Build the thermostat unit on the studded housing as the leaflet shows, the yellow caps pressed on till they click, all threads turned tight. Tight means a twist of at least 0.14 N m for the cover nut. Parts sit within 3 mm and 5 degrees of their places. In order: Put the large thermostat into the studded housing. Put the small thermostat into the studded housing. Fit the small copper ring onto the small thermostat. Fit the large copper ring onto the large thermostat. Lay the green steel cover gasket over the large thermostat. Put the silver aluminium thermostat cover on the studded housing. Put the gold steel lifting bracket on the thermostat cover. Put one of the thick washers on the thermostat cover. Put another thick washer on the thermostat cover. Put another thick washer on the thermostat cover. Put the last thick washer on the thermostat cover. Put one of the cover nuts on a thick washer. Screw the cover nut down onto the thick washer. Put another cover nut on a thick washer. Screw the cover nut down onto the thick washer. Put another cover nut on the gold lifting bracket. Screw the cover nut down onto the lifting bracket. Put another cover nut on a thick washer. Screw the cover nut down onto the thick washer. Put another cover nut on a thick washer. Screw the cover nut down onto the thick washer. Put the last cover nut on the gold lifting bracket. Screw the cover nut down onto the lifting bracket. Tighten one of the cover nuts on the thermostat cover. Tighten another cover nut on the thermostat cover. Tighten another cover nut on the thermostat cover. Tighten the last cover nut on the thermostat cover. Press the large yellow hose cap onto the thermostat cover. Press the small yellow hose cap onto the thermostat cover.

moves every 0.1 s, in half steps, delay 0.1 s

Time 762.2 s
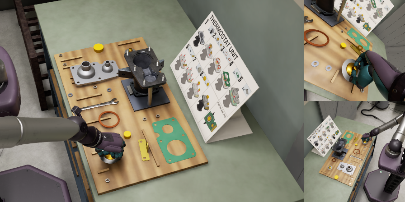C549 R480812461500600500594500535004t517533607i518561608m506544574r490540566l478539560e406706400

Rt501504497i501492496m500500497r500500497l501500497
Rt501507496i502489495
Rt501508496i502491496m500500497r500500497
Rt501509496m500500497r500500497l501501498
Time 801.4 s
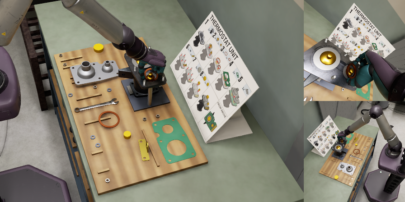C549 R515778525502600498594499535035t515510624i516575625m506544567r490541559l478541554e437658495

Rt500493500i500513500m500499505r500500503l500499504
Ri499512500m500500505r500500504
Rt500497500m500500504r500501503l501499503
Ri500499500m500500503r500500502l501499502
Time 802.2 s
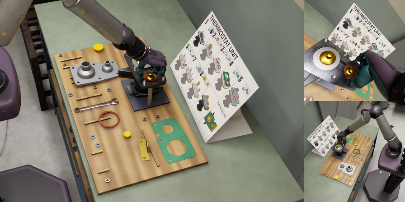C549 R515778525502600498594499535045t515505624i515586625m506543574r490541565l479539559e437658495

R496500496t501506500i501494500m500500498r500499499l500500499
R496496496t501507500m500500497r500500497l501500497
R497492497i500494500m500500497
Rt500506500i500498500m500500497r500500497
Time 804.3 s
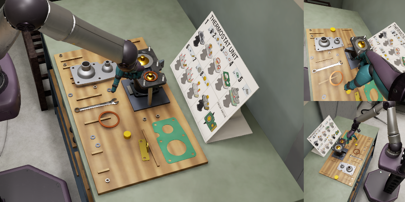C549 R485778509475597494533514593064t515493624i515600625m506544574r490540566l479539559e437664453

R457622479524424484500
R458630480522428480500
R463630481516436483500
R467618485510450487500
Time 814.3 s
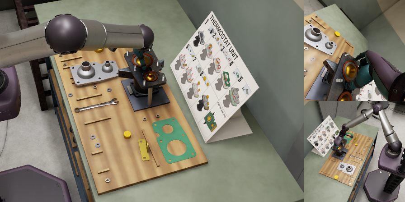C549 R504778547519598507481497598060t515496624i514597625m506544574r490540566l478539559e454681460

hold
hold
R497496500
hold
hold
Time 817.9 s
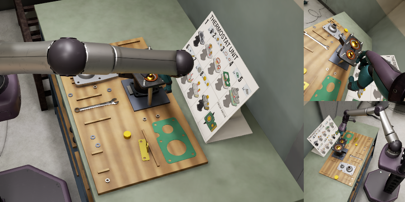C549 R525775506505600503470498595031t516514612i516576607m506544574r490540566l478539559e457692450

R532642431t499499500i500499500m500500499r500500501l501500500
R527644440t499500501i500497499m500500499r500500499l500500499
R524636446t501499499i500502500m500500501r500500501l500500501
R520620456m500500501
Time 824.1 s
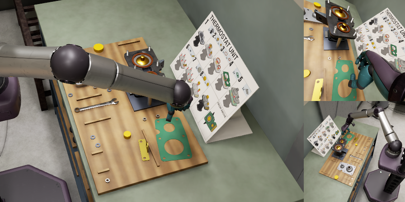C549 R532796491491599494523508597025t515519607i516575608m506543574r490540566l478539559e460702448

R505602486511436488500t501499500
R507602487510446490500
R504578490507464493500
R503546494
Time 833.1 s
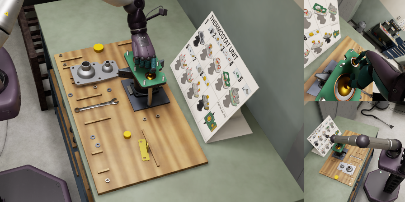C549 R510779535500600501536501407022t517522607i517572607m506545563r489543556l478542551e421683548

R498444496
R498444496t500499500m500499502r500499502l500499501
R498466496t500501500m500499505l501498503
Rm500500506r500498506l500498505
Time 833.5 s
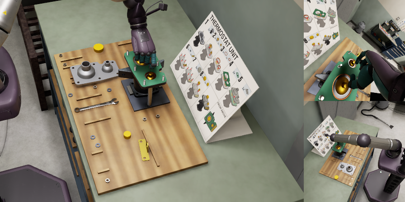C549 R509773535500600501536500407023t516521607i517572607m506545563r489542556l478541551e419679547

Ri499500500m500500506r500499504
Rm500500506
Rm500499505r500500502l500500502
hold
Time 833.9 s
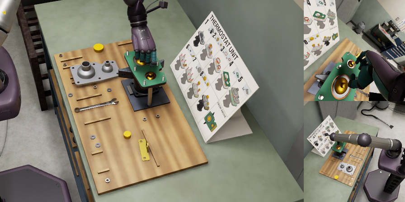C549 R509772535500600500536500407022t516522607i517572607m506544570r490541561l478539556e419679547

Rm500500502r500500502l501500502
R500500494m500500501r500500502l501500502
hold
Rr500500502
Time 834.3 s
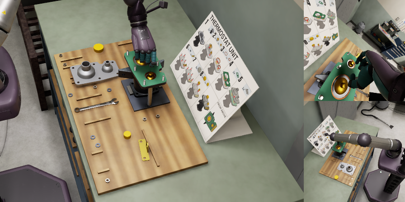C549 R510772535500600500536500407021t516522607i517572607m506544574r490541564l479539559e419679547

Rl500500501
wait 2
Rt501499501i500501503m500500501
Rt502495508i500508511m499501512
Rt503483516i501520517m498514535
Rt499473515i505528513m499537546
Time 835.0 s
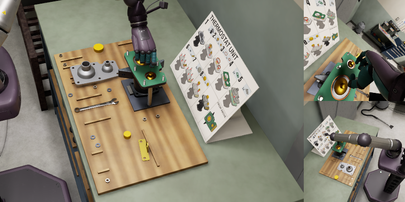C549 R510772534500600500536500407027t517519612i516577615m506543581r490541565l478539560e419679547

Rt500473508m501557537
Rt498482501i506510501m502544517
Rt498492499i504505499m502526502
Rt498497499m500512499
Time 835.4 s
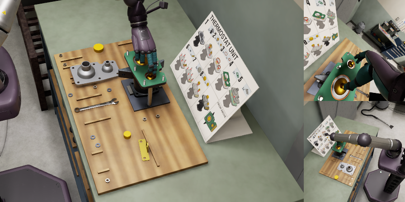C549 R510772534500600500536500407096t517490624i522603625m506597626r490541565l478539560e419679547

hold
Ri500501500m500504500
hold
hold
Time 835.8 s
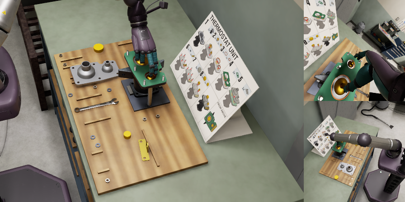C549 R510772534500600500536500407096t515488623i524606624m506606625r490541565l478539560e419679547

R497460497501492501500t500516501i500488501m500489500
R493424499504482501500t500517501m500487500
R466398509510464501500t500516501i500487500m500488500
R434408523517446502500t499514500i500489500m500488500
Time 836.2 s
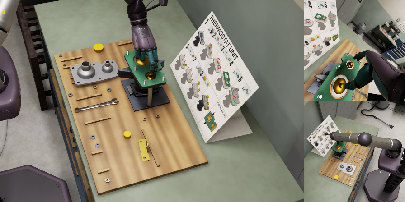C549 R509767535500600501539501408082t516500624i524596626m506597625r490541565l478539560e418675545

R402460537527428503500t499508500i500488500m500488500
R385516543533418503500t500507500i500489500m500488500
R383564546534414499500t500505500i500499500m500499500l501500499
R388582546528414494500t500502500i500497500m500496500l501500500
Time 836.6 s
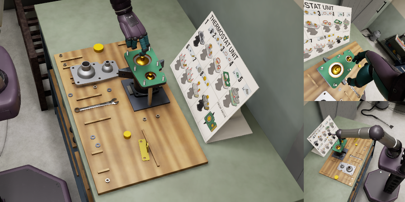C549 R494760541495599515573514433054t515513624i524581625m506582625r490541565l478539560e402654529

R391588546515414487500t500502500m500498500
R390590547501412482500t500499500
R387596550488412478500t500504500l500500499
R383600554478414477500t500499500l500499500
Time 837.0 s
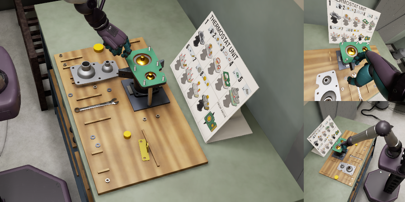C549 R478772549492598520595513472050t515515624i524580625m506580625r490541565l479539560e399652527

R383602554474420478500l500499500
R386600552475428482500l500500501
R404592541483444489500l500501500
R425578531491462495500
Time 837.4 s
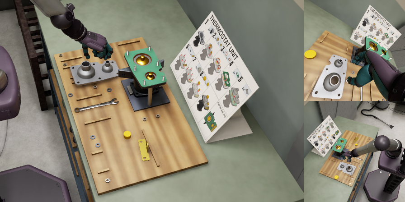C549 R459789558498600504598501518050t515515624i524579625m506580625r490541565l479538560e384665545

R454552517497480500500
hold
hold
R499502499
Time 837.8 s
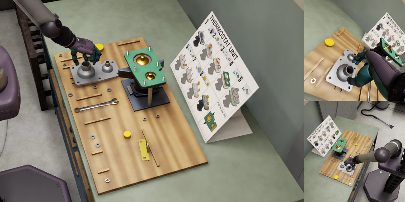C549 R449800562500600500594500534051t515514624i524579625m506580625r490541565l478539560e377675553

hold
hold
R501512501496498502500
R503526506492498503500
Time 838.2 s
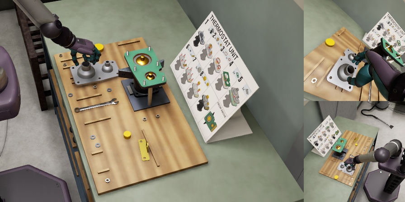C549 R449800562500600500594500534051t515514624i524579625m506580625r490541565l478539560e377675554

R503534506
R500532503494500503500
R499522499
hold
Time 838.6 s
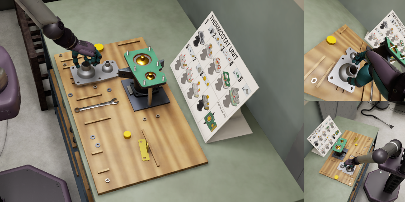C549 R450805563498600496594503535051t515514624i524579625m506580625r490541565l478539560e379678556

hold
Rt500506500i500494500m500494500
Rt500512500i500488500m500488500
Rt500512500i500488500m500488500
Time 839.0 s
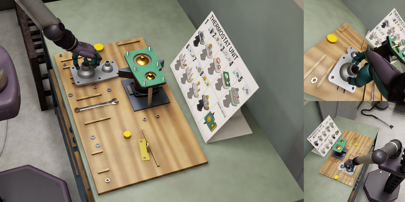C549 R450807563497600496594504535049t515515624i524578625m506579625r490541565l478539560e380679557

Rt500510500i500495500m500493500
Rt500499500m500499500
Rt501514496i499493498m500493497r500500499l501500499
Rt503528490i498485495m499486494r500500497l501500497
Rt504539484i497480493m499482492
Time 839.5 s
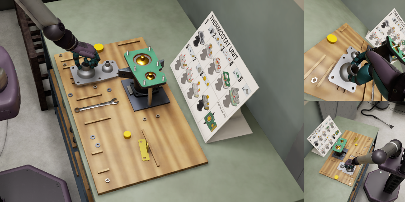C549 R450807563497600495594504535031t515523624i524569625m506569625r490541565l479539559e380679557

Rt504537485r500500497
Rt504537485i498480494m500481493r500500497l501500498
Rt503534487i498481494m500483493l501500498
Rt502526491i498486496m500486495r500500497l500500498
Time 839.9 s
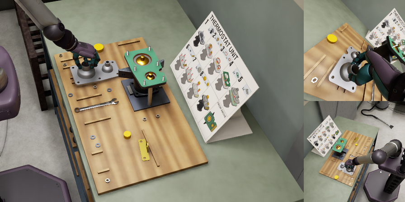C549 R450807563497600495594504535029t516524624i524568625m506568625r490541561l479539556e379679557

Rt502530489i497484495m499485494l500500498
Rt502533488i498483495m499484494r500501497l500500498
Rt501526491i499486496m500487495l500501498
Rr500501498l500501498
Rt501528491i498485496m500486495r500501498
Rt502532488i497483495m499484494l500501499
Rt503536486i497482494m499483493r500501499l500501499
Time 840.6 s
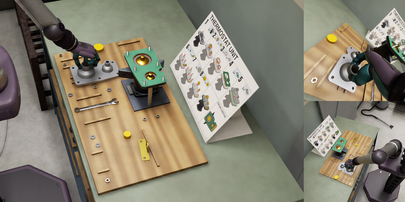C549 R450807563498600496594504535029t516524624i524568625m506568625r490542556l478541551e379679557

Rt503538485i497481494m499482493r500501499l500501499
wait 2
R500478497
R500456497t502536486
R499424499
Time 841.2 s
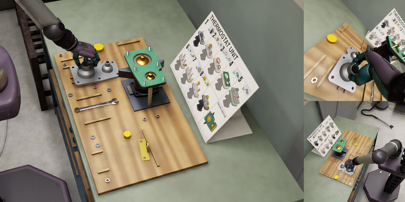C549 R450804563497600495594504535029t515525624i524568625m506569626r490543556l478542551e380677555

R499398499t503533487i497482494m500482492
R499368499t504531489
R499348499501502499500t505530489i498483494m500482492
R500334497500514497500t505530490i498484495
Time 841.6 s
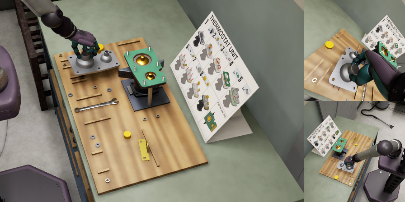C549 R450785563497600496594504535029t513525624i524568625m506569626r490543556l478542551e379660540

R503334494501532496500t505529490m499483493e451416371
R518348490501552496500e452448405
R539370485503566494500e463476449
R565404481501576493500e480506503
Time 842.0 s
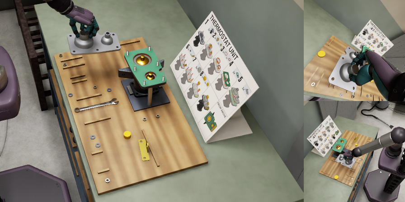C549 R452760562498600497599502511029t514525624i524568625m505569626r490543556l478542551e371648522

R583438476501578493500
R594466473500580492500
R598484472500580492500
R601492472500580492500
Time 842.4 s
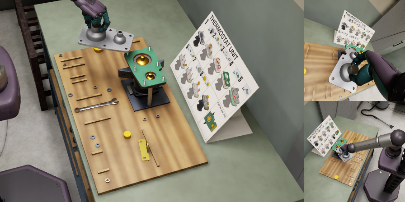C549 R467753558500600498594499467029t514525624i523568625m505569626r490543556l478542551e373653531

R600498470500578492500
R602502470497578492500
R605508467497578492500t505530490i498483495m500482492
R611516467494576492500
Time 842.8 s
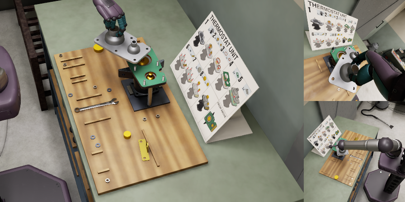C549 R484753553503600496570495429029t514525624i524568626m505569626r490543556l478542551e385666547

R614526467496572493500
R604538469496558493500
R587542472498542496500
R555530480499524499500
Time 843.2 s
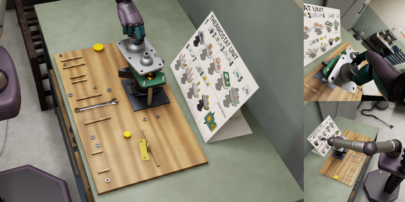C549 R500758549504600493542492410029t515524624i524568626m506569626r490543556l478542551e400678554

R525514488
R507500496t503529490m500483492
hold
R499494499499500499500
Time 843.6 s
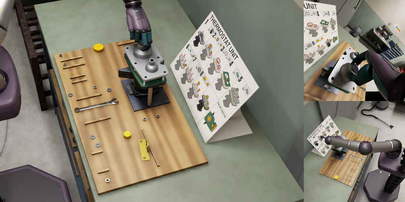C549 R505762547503600492535492407029t515524624i524568626m506569626r490543556l478542551e409685555

hold
Rt503530489
R498498496500502500500
R500502494500504503500
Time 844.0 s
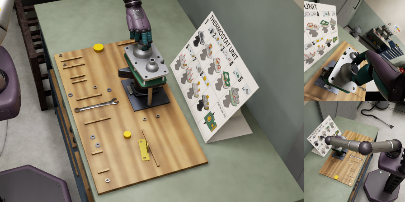C549 R505762547503600492535491407029t514524624i524568626m506569626r490543556l478542551e409685555

R501506496500508506500
R501506496
R501506496
R498504496
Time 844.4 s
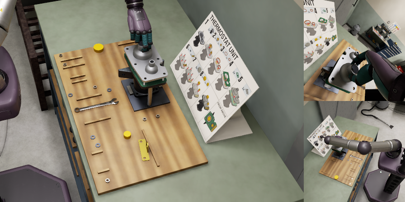C549 R506764547500600492532493406029t514524624i524568626m506569626r490543556l478542551e412686555

R497506497
R497508497
R497512497t504531489i498483494m499482492
R497494497
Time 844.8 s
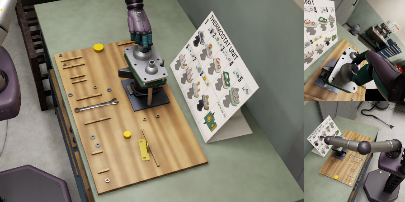C549 R506764547501600492532492406029t515524624i524568625m506569625r490543556l478542551e412687555

R497494497
hold
hold
hold
hold
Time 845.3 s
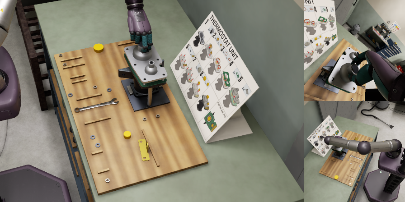C549 R505764547500600492532493405029t515524624i524567625m506569625r490543556l478542551e412686555

R499486499t504534488i497482494m500481492
R499480499
hold
hold
Rt504533488i497483494m498482491
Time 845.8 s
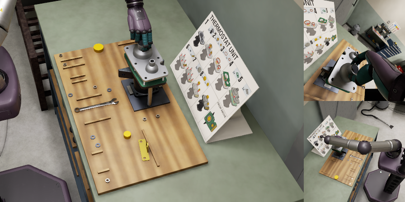C549 R505762547501600492532493406029t515524624i524567625m507569625r490543556l478542551e411686555

hold
Rt504532489m499482492
hold
Rt504534488i498482494m500482492
